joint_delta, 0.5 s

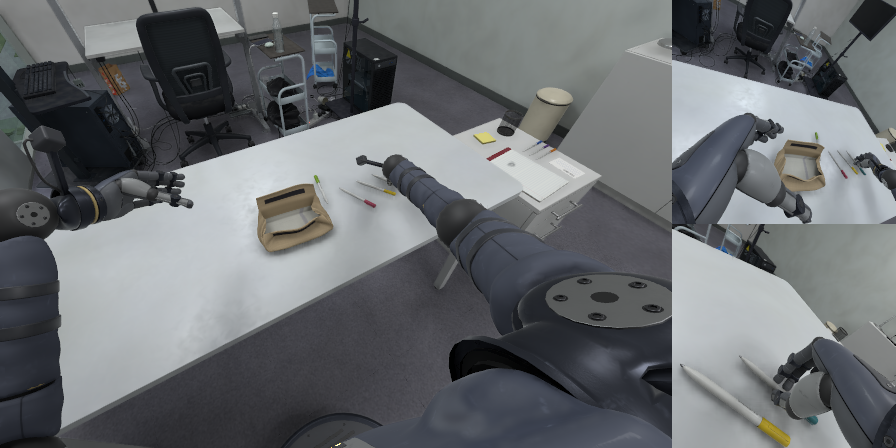R joints 47 32 -34 31 3 -37 65, 681 -572 18, 18 -15 -97, 63 -74 22, 5, tips 15 35 124, 22 56 126, 4 54 125, -12 50 122, -28 51 109. L joints 39 13 -19 95 52 -74 60, 615 20 295, -8 -87 -48, -97 -4 24, 96, tips 15 12 123, 21 -106 124, 4 -106 125, -13 -107 122, -28 -104 102. Torso joints 720. Camera 118 -38 677, 56 -32 -76, -49 -87 0

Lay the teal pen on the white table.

R479529510578519452488512t500493500i500508499m500510500r500514500l500512500 L500500500501500500501500
